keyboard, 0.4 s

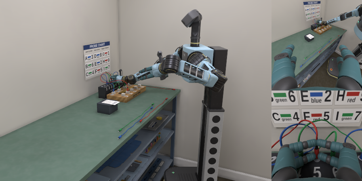R -234 551 2258, -90 6 43, 43 0 90, 0, tips 19 -6 109, 19 6 109, -19 10 108, -19 -10 108. L 92 293 1296, -31 40 86, 94 0 33, 112, tips 19 66 131, 19 -66 131, -19 -66 131, -19 66 131. Base. Camera 685, 0 28 96, 100 0 0

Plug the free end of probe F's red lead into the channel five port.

R> r5
